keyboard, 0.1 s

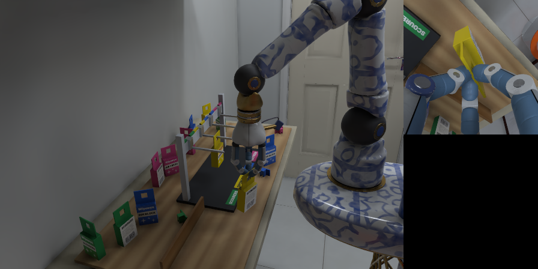R 93 469 756, -2 100 -1, -14 -1 -99, 0, tips 0 -7 147, 8 5 148, -7 3 146. Base. Camera 673, -3 42 91, 100 7 0

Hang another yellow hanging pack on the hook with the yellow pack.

> d6 r4 w12 e8 x1
